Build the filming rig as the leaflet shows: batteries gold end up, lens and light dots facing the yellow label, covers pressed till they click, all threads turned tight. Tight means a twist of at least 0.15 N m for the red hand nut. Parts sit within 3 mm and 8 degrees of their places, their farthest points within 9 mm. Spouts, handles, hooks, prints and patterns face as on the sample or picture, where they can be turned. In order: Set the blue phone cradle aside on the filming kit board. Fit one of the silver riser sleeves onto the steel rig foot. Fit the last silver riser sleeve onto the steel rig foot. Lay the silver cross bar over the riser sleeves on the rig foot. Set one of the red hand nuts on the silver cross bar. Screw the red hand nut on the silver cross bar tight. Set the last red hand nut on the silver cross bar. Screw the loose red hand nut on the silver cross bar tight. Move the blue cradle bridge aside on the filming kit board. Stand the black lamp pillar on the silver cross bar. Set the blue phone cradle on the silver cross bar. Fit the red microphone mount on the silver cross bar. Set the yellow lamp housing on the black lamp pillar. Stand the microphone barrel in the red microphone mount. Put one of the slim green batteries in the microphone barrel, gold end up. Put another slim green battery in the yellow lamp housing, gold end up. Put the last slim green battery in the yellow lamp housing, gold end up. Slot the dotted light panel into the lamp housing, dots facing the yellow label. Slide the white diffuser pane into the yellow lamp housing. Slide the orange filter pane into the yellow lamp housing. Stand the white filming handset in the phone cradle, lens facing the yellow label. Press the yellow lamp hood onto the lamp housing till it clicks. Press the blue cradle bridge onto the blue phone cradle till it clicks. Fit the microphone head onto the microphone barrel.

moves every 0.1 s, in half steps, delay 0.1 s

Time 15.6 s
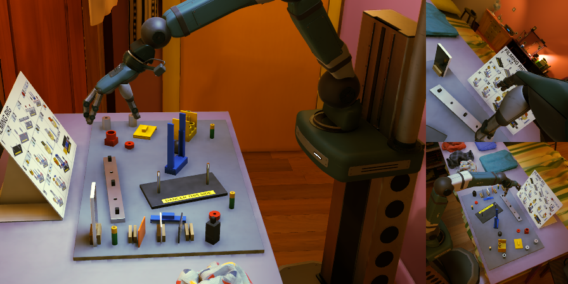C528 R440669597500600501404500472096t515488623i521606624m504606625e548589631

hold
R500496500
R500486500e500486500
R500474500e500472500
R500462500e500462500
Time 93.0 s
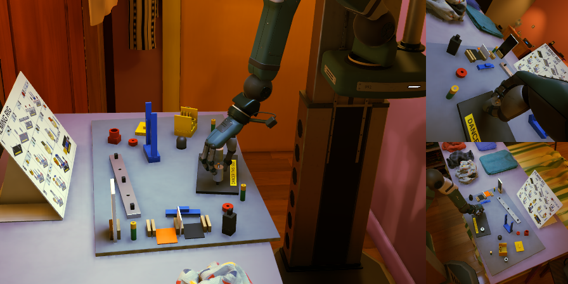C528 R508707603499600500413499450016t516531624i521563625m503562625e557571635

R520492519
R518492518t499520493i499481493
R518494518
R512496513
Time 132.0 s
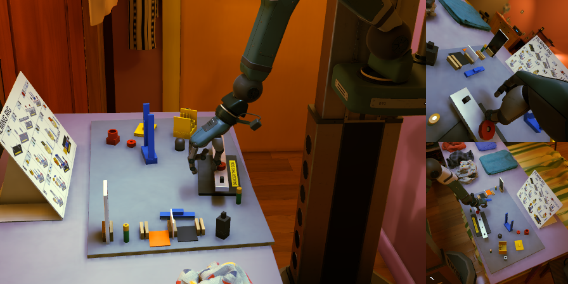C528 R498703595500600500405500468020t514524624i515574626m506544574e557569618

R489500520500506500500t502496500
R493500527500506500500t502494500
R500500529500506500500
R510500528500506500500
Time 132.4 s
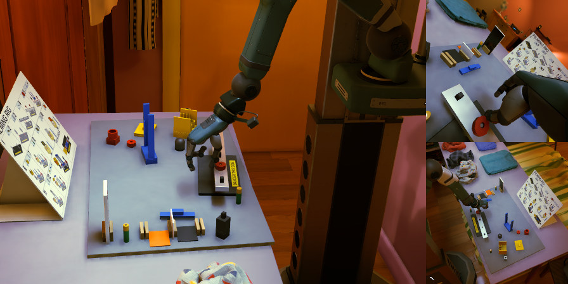C528 R497702599500600500404500471021t516523624i515574626m506544574e556569620

R517502524500504500500t499494501
R524502518
R526500511t501493501
R518500511500502500500t502493501
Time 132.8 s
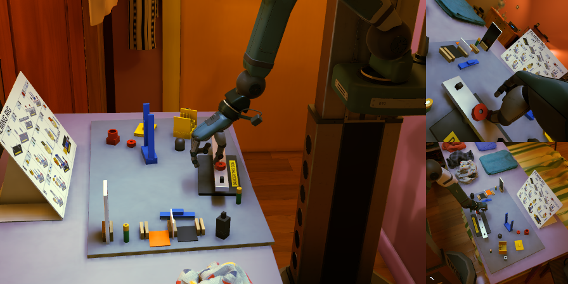C528 R500703603500600500403500474023t513521624i515574626m506544574e556568622

R512500511
R527502492504490501500t502499500
R545502470509478504500t500502500
R536500473512472505500t500503500
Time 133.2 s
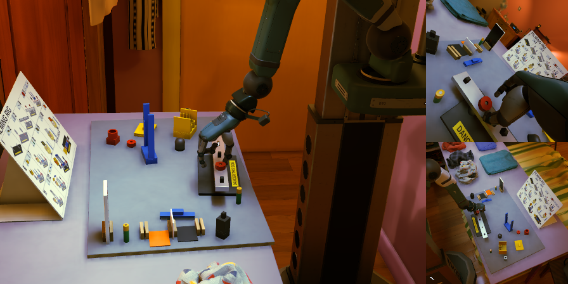C528 R505703603499600502405500469028t516516625i515574626m506544574e558566622

R514500485517470508500
R503500495519470509500
R503502495519470509500
R505500494518470511500
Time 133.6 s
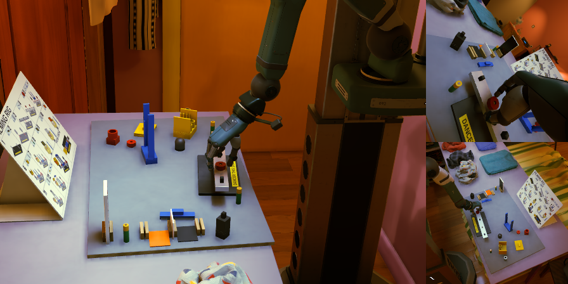C528 R508703601492599514414500449025t516519625i515574626m506544574e559566619

R505500496519472513500
R504502499517472514500
R503502497517472516500
R505502496518472518500
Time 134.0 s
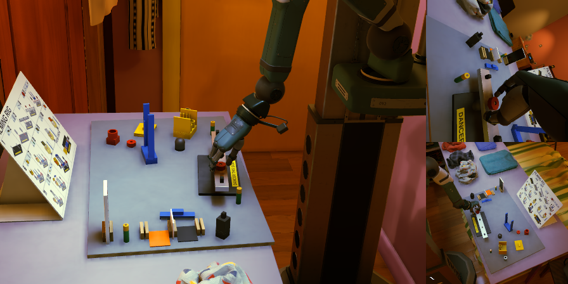C528 R509703600478595523427500432025t516519625i515574626m506544574e559566618

R506502498516474518500
R504502499516474520500
R506502498517474522500
R506502498515476523500
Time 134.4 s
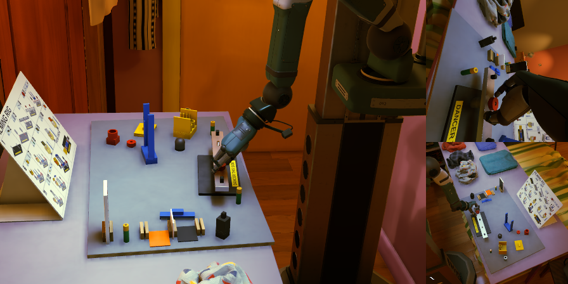C528 R509703600460587529442500419025t516519625i515574626m506544574e558568616

R506504500515478523500
R504504501513482521500
R502502499509486518500
R502502499505492511500
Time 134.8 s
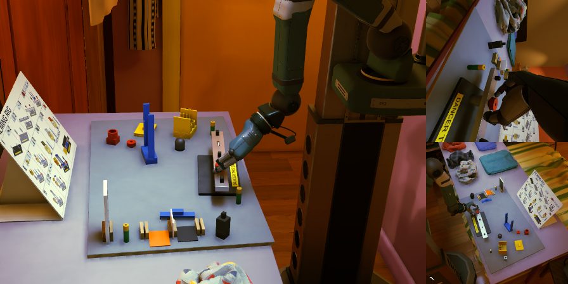C528 R509703600442576530455500411025t516519625i515574626m506544574e555572614

hold
hold
hold
Rt500506500i500495500
hold
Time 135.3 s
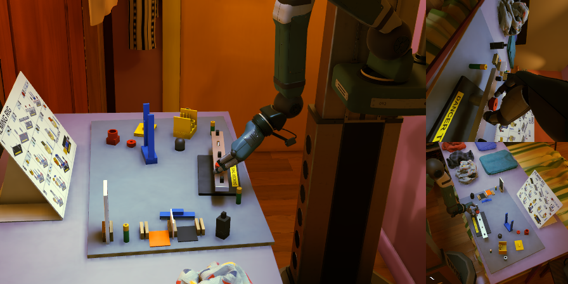C528 R509703600439573529457500410025t516519625i515574626m506544574e554574613

Ri500494500
Rt500505500i500494500
Rt500505500i500494500
Rt500505500i500494500
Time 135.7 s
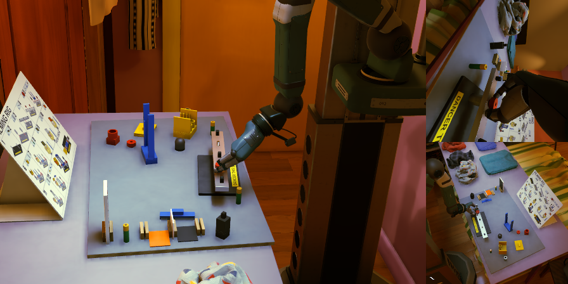C528 R509703600439574529457500410015t515525625i516567626m506544574e554574613

Rt500501499i500498499
Rt500508498i501492498m500500499
Rt501515495i502485495m500500497
Rt502521494i503480493
R500498500497504497500m500500497
R498498501495508489500m500500497
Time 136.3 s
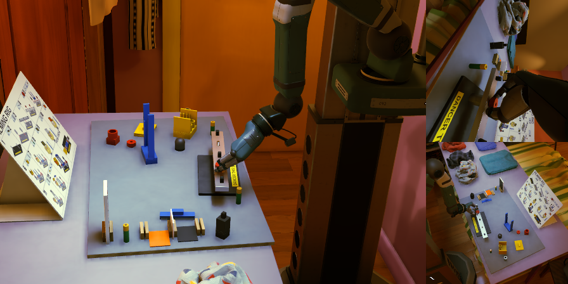C528 R509703600439574529456500410011t516528624i515564625m506544571e554574613

R496496501490516480500t501519494m500500497
R496496501484524473500m500500497
R494496500479530471500
R494496502479534471500t503519494m500500497
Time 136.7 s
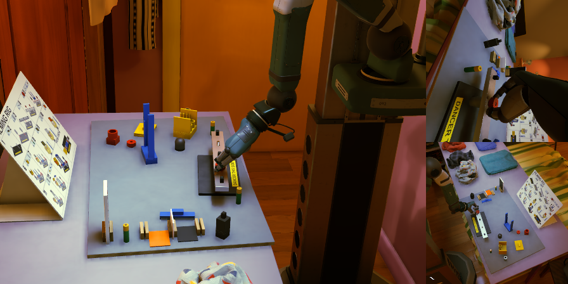C528 R509703600456585529444499417011t514528624i516564625m507544568e557570615

R495496504477536471500
R493496504476538476500
R493496506477540478500t506520494m500500497
R494496508475540480500
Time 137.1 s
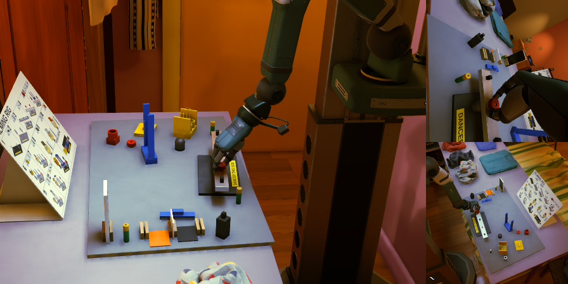C528 R509703600480596521424499435011t510528624i516562625m507544565e559567617

R496496507474542483500t510521494i502484495m500501498
R496498509475542485500
R497498511473542487500t513521494
R497498511474544489500
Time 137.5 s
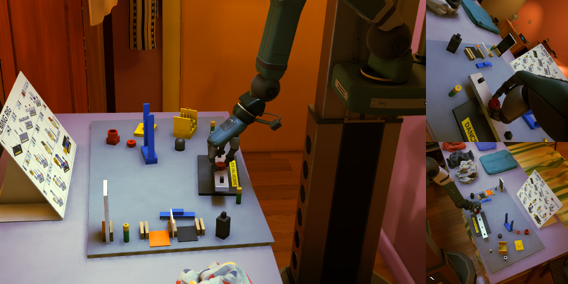C528 R509703600497600506408499460010t508528624i517562625m507545563e559566619

R499498511475540493500t514521494i501483494
R498498509478532496500
R500498508484522496500
R500498506493512498500t515520493
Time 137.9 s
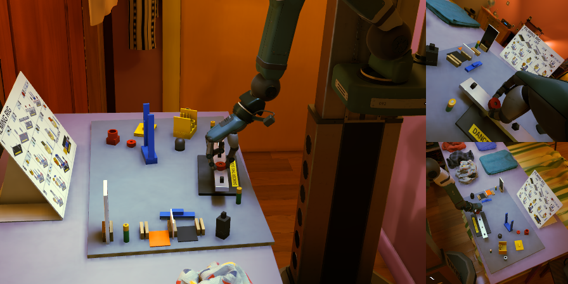C528 R508703600501599488401499486010t509529624i516563625m507545563e558566621

hold
Rt516521493
hold
R501498504498506499500
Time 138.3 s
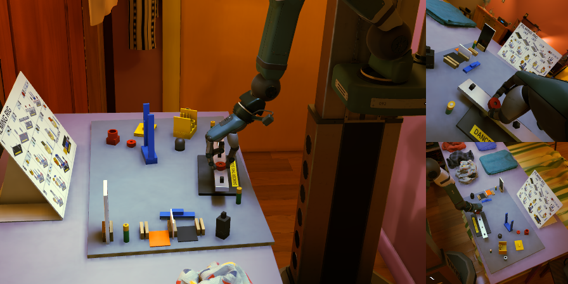C528 R508703600501599487401499488011t510528624i516563625m507545563e558566621

R502498506489516499500
R502500508481526499500
R503500510473536500500
R503500510467542501500
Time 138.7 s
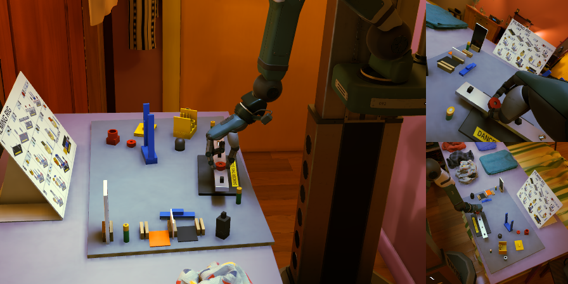C528 R508703600499597477400499501011t510528624i516563625m507545563e557567621

R505502511462544505500
R505502511460542507500
R505504511459540510500
R505504511460534512500
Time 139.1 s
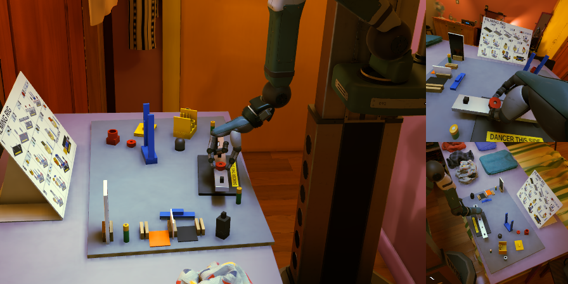C528 R509703600485587454405499530010t508529623i516564626m507545563e554570621

R505504511465528515500
R505504511474520512500t516519494
hold
hold
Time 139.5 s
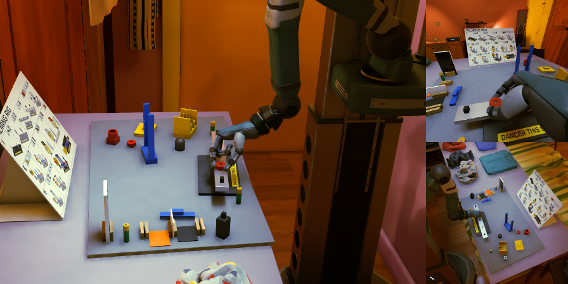C528 R509703600469574440411499545009t515531623i516564626m507545563e548578620

hold
R501498502500500500500
hold
Rt510516495
R501500504
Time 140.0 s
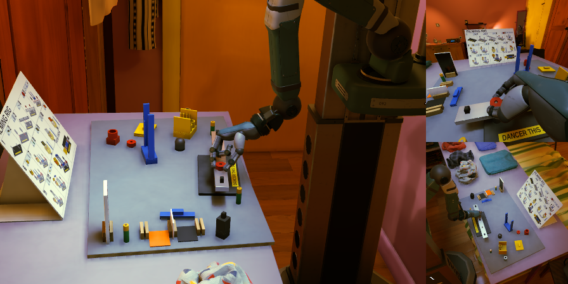C528 R509703600469573440411499545008t515531623i516564626m507545563e548579620

R500500500500500500500
hold
hold
hold
R502500508499504498500t507511497i501487496
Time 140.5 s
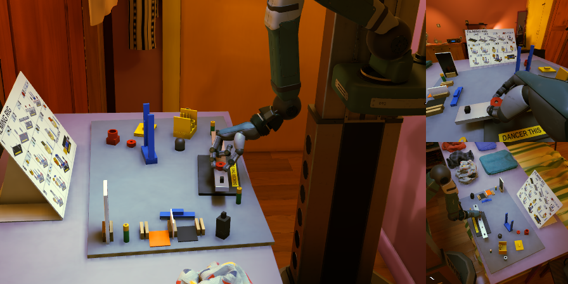C528 R509703600469573440410498544008t516532623i516564625m507545563e548579620

R501500512t502503499i500496499
R503500512499504498500t500499500i500501500
Rt500498500i500504500
Rt500496500i499505500m500500501
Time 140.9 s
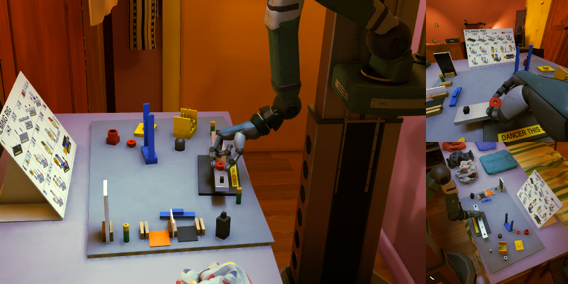C528 R509703600468573440411499546012t515529624i516566626m507545563e548579620

Rt500493500i499506499m500499505
Rt499493500m500500506
Rt500496501i500502500m500500506
R498500501502500499500m500500506
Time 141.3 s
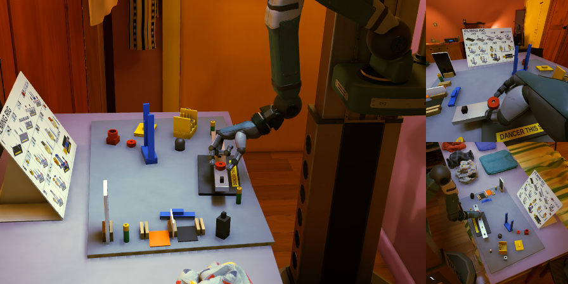C528 R509703601468573440411500546021t515522624i515572625m507544568e548579621

R498498499509494495500m500499505
R495496497520488490500
R494496495531478487500
R494496495540468486500m500500501
